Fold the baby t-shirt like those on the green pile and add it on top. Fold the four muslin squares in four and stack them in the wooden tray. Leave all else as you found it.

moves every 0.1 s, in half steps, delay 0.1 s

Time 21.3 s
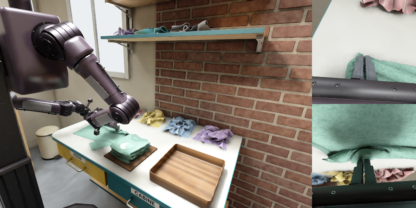C519 R438625488532571563411500546003e470554390 L395627522532571562589500455003e303563445

L498500500
hold
hold
R498500500
R500500502
hold
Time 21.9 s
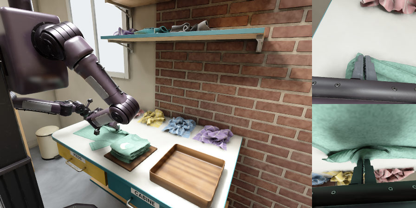C519 R438625488532571563411500546003e470554390 L395627522532571562589500455003e303563445

hold
R499498498
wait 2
R503496505496500501500 L500498500498500501500
R505492513491500504500 L501496502493500504500
R508490518488500506500 L503496505488500506500
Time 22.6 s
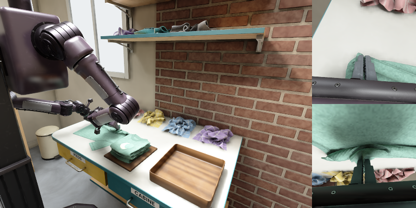C519 R439624490531573561411500546003e470554390 L395626522531573561589500455003e304563446

R511488523486500507500 L504496507486500507500
R513488525486500509500 L504496507486500507500
R513490524486500509500 L503496507486500507500
R513492524486500507500 L503498505486500507500
R511494525486500507500e468520515 L504498507486500507500
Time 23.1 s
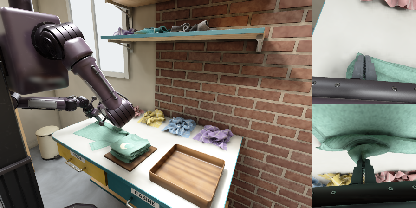C519 R442622497526582551411500546003e466557389 L396626524526582551589500454003e307565448

R513496524484500507500 L503500507486500507500
R513496524484500507500 L503498507484500507500
R513498524486500507500 L503498507484500509500
R513498525486500507500 L504500507486500509500
R513498525486500509500 L504502507486500507500
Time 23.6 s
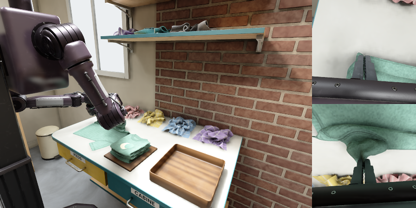C519 R446621504520590539411500546003e456562394 L397626527520590539589500454003e315567449

R513500524486500509500 L504500507486500507500
R511502523484500507500 L503500507486500507500
R511504525484500507500 L503500507486500507500
R513506525486500507500 L504504507486500509500
R513508524486500507500 L504506507486500509500
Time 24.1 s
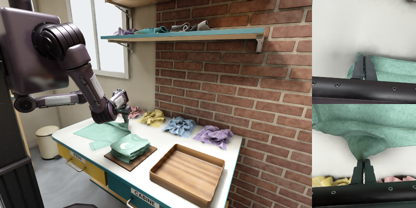C519 R450623511513596525411500546003e445563407 L399627529513596526589500454003e325569452

R515510524486500507500 L504504507484498507500
R515512524486500507500 L503504507484500507500
R513514524486500507500 L504506507486500507500
R513514524486500507500 L504508509486500507500
R513516524486500507500 L504508509486500509500
